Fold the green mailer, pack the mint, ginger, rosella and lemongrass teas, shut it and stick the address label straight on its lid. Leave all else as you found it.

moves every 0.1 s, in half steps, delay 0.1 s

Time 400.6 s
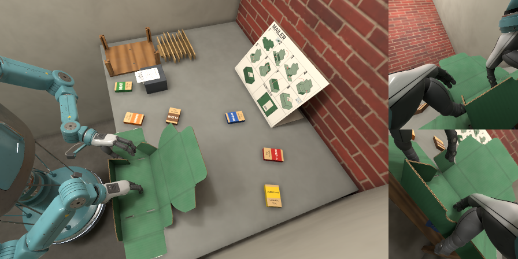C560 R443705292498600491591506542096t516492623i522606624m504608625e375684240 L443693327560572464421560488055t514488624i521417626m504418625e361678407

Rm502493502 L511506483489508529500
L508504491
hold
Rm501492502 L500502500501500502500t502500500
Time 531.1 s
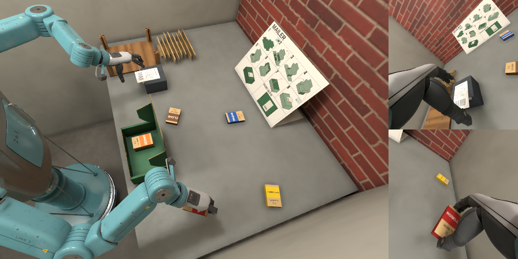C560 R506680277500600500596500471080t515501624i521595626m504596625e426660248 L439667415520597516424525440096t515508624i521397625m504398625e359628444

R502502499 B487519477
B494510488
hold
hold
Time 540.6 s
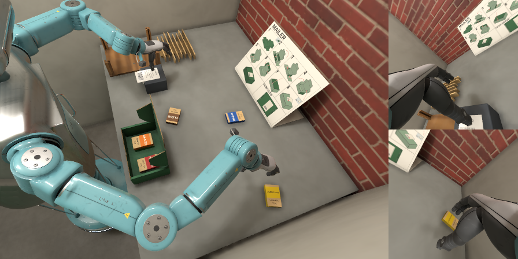C560 R570674313500600500600500499078t515500625i521593625m504593625e491633264 L473668440517597518433525430096t515508624i521397625m504398625e389628457

B526490514
B514494507
hold
hold
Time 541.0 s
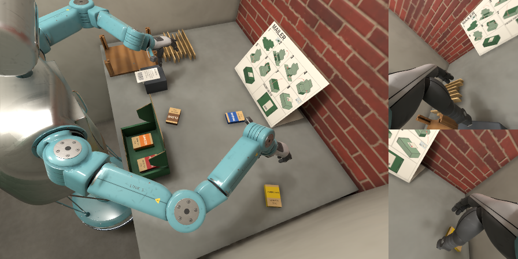C560 R578674321500600500600500501078t515500625i521593625m504593625e501633269 L478668445516597519435525428096t515508624i521397625m504398625e393628460

hold
hold
hold
hold
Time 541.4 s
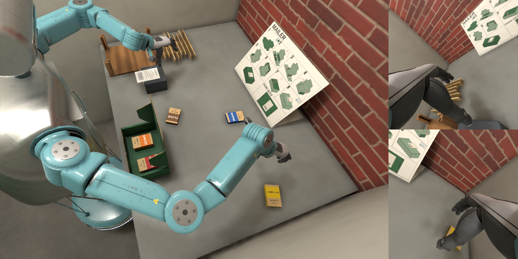C560 R577674320500600500600500501078t515500625i521593625m504593625e500633269 L477667444517597519435525428096t515508624i521397625m504398625e393628459

hold
R514518466500502500500
R527538431500506500500
R531546413500508500500
R532544415500506500500
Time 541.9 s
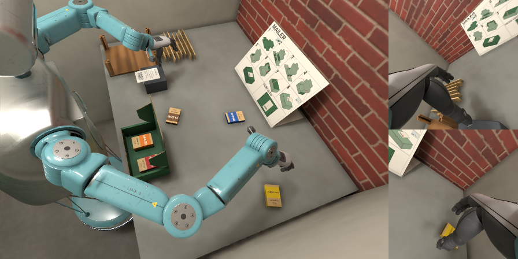C560 R582680309500600500600500498078t515500625i521593625m504593625e499634265 L478667444517597519435525428096t515508624i521397625m504398625e393628459

R532544415500506500500
R530542420499506498500
R519528449
hold
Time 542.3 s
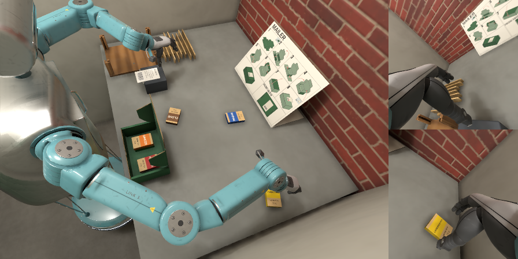C560 R587688294500600500600500494078t515500625i521593625m504593625e497636263 L478667444517597519435525428096t515508624i521397625m504398625e393628459

R502500499500500500500
hold
R500500500
R504520499
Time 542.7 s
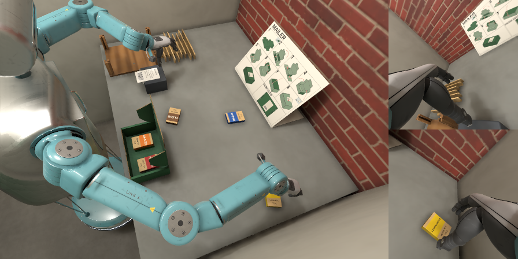C560 R587688294500600500600500495078t515500625i521593625m504593625e497636263 L478667444517597519435525428096t515508624i521397625m504398625e393628459

R514558497
R516582499
R511582501
R502558499
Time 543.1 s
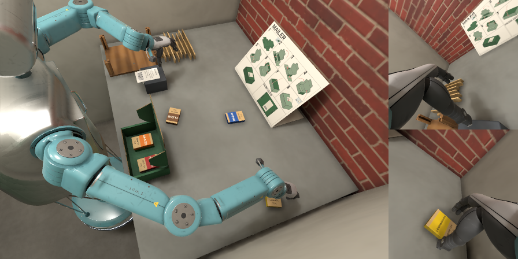C560 R590702293500600500600500495078t515500625i521593625m504593625e498641269 L478667444517597519435525428096t515508624i521397625m504398625e393628459

R500528500
hold
hold
Rt500504500i500494500m500494500
Rt500510500i500488500m500489500
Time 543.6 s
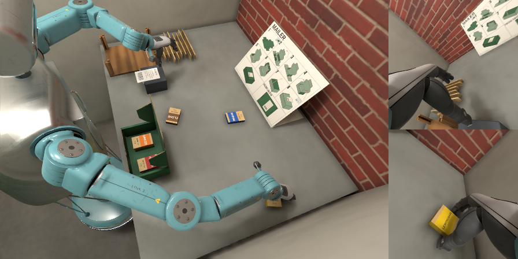C560 R590706293500600500600500495078t515500625i521593625m504593625e498643270 L478667444517597519435525428096t515508624i521397625m504398625e393628459

Rt500510500i500487500m500488500
Rt500510500i500487500m500488500
Rt500510500i500495500m500490500
Rt500499500i500501500m500495500
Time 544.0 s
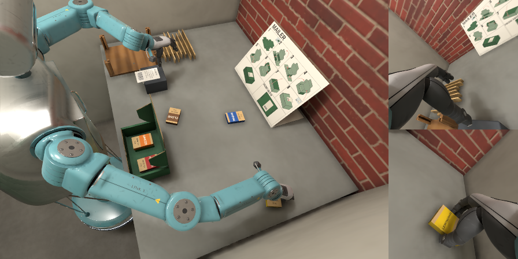C560 R590706293500600500600500495053t515510625i521578625m504579625e498643270 L478667444517597519435525428096t515508624i521397625m504398625e393628459

Rt500501500i500499500m500500499
Rt500505499i500495499m500500499
Rt500511499i500492499m500498499
hold
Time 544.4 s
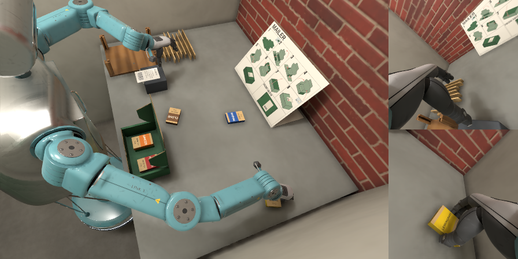C560 R590705293500600500600500495053t515510625i521578625m504579625e498643270 L478667444517597519435525428096t515508624i521397625m504398625e393628459

Rt500511499i500492499m500495499
Rt501511499
hold
hold
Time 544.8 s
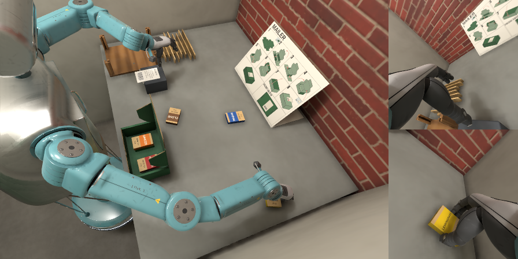C560 R590705293500600500600500495051t515511624i522577625m504578625e498643270 L478667444517597519435525428096t515508624i521397625m504398625e393628459

hold
hold
R497500499
hold
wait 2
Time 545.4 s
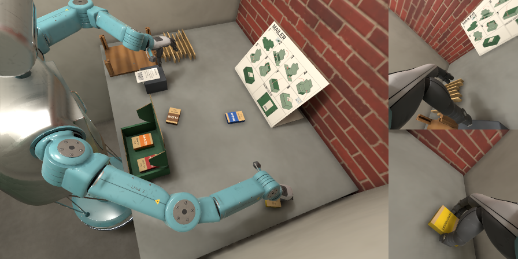C560 R590706293500600500600500495051t515511624i522577625m504578625e498643270 L478667444517597519435525428096t515508624i521397625m504398625e393628459

R496466518500496500500
R493434541500488500500e503470484
R489428565500480500500
R483446580500472500500
R481458593500470500500
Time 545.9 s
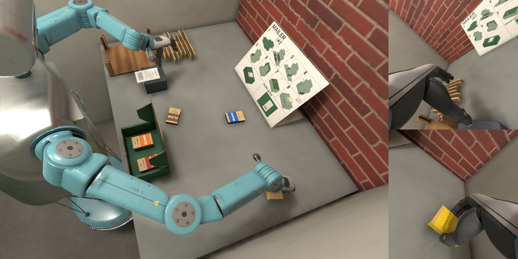C560 R588694303500600500600500505051t515511624i522577625m504578625e499638268 L478667444517597519435525428096t515508624i521397625m504398625e393629459

R480462596500472500500
R480468596501474502500
R481470598501474502500
R481470598502474499500
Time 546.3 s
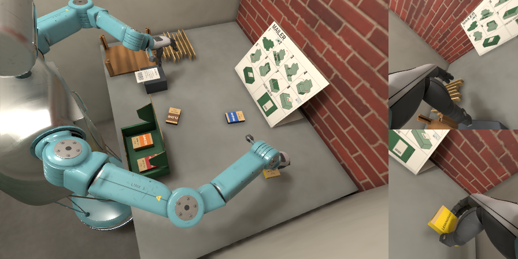C560 R584687323500600500597500525051t515511624i522577625m504578625e501637275 L478667444517597519435525428096t515508624i521397625m504398625e393628459

R481470598502474499500
R480468596500472500500e513484550
R482466589500472500500
R487476555500482500500
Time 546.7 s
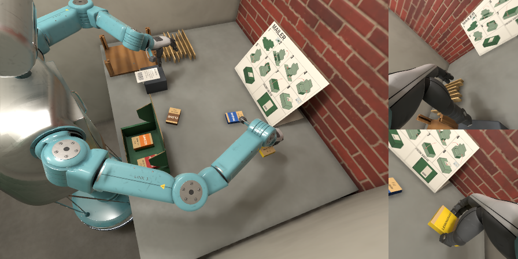C560 R580680343500600500590500544051t515511624i522577625m504578625e504635285 L478667444517597519435525428096t515508624i521397625m504398625e393628459

hold
R500500500
hold
hold
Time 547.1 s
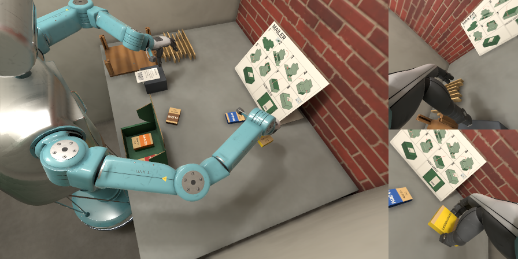C560 R579678348500600500588500548051t515511624i522577625m504578625e504635287 L478667444517597519435525428096t515508624i521397625m504398625e393628459

B497501498
B488503493
B476506485
B465510477
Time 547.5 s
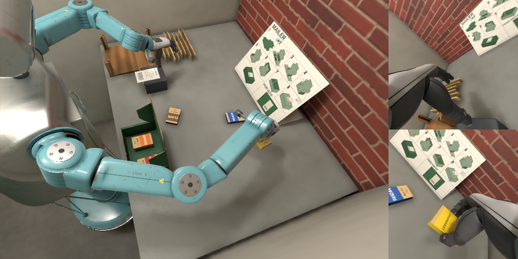C560 R574679342500600500589500546051t515511624i522577625m504578625e498635282 L476668440517597518434525429096t515508624i521397625m504398625e391628457

B455513470
B448516465
B443517462
B440518460
